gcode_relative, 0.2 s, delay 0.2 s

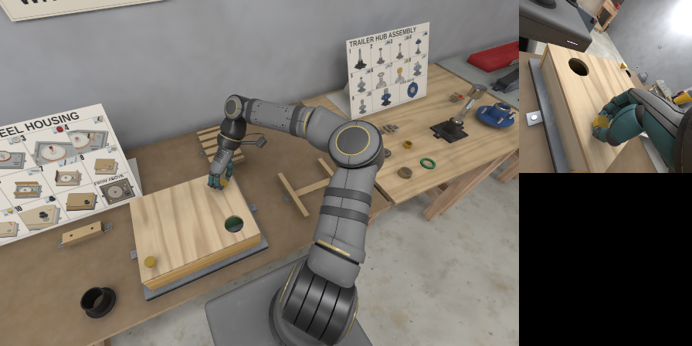R 449 40 900, 0 0 -100, -47 88 0, 17, tips 11 24 104, 17 54 104, 3 54 104. Base. Camera 9 126 1483, 57 -26 -78, -41 -91 0

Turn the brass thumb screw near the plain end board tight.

G91 G1 X-0.2 Y0.4 Z0.3 A0.2 B0.0 C-21.4 S2.1
M100 (thumb) 0.3 -3.7 1.6
M100 (index) 0.3 1.6 0.6
